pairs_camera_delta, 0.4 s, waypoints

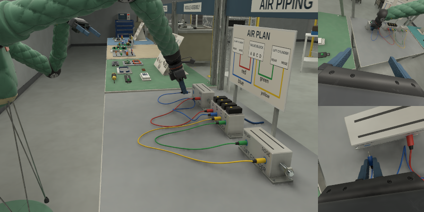R 126 -76 1397, 33 87 36, 17 32 -93, 12. L -352 -381 1475, 80 60 -11, -26 18 -95, 110. Camera 434, 0 -95 -32

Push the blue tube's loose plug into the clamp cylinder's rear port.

R: position x=+8 y=+0 z=+2 rotation rx=+0.0 ry=+0.0 rz=-0.2 grip=-12 | L: position x=+0 y=+0 z=+0
